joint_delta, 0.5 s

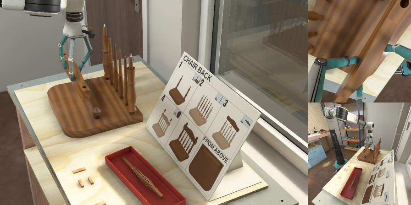R joints 74 77 -95 103 85 -72 -103, 468 -494 150, -3 4 -100, -63 77 6, 66, tips 0 -5 197, 50 28 199, -49 28 199. Torso joints 492. Base. Camera -964 -1198 1018, 81 23 -54, 27 -96 0

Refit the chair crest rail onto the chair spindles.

R595505574395566339383485t500519492i491483499m509483499 B500500500
